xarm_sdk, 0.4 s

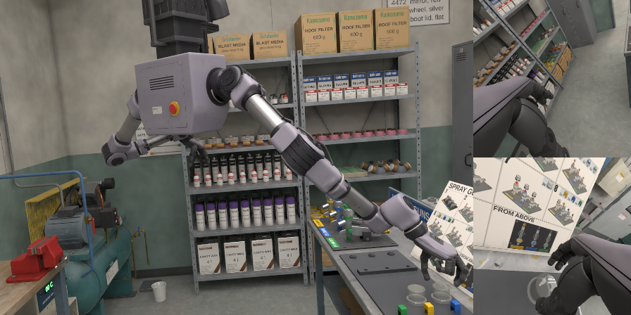R 191 -775 69, 1 0 -100, 17 -98 1, 57, tips 15 11 124, 24 83 126, 5 83 125, -11 40 66, -27 38 59. L 401 363 323, 0 0 -100, -100 0 0, 96, tips 15 12 123, 26 -105 124, 5 -106 125, -16 -106 122, -40 -102 103. Base. Camera -932 -1012 583, 76 64 -13, 64 -77 -8
right.set_servo_cartesian([191.3, -775.4, 69.3, 179.7, -0.4, 10.0])
right.set_gripper_position(507)
right.move_thumb(15.1, 10.7, 124.3)
right.move_index(23.7, 82.6, 125.8)
right.move_middle(5.0, 83.3, 125.3)
right.move_ring(-11.3, 40.0, 65.6)
right.move_little(-27.1, 37.7, 59.0)
left.set_servo_cartesian([400.8, 362.5, 322.7, -180.0, 0.0, -90.0])
left.set_gripper_position(850)
left.move_thumb(15.0, 12.0, 123.1)
left.move_index(25.9, -105.4, 124.4)
left.move_middle(5.0, -106.2, 125.3)
left.move_ring(-16.1, -106.3, 121.7)
left.move_little(-39.7, -102.0, 103.2)
base.move(0.0, 0.0, 0.0)

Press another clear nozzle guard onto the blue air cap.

right.set_servo_cartesian([188.1, -775.8, 62.2, 179.6, 0.2, 10.6])
right.set_gripper_position(510)
right.move_thumb(15.0, 10.7, 124.3)
right.move_index(24.1, 82.5, 125.9)
right.move_middle(5.0, 83.2, 125.4)
right.move_ring(-11.5, 40.1, 64.9)
right.move_little(-27.4, 37.6, 59.1)
left.set_servo_cartesian([400.7, 362.3, 322.6, -180.0, 0.0, -90.0])
base.move(0.1, 0.1, 0.0)
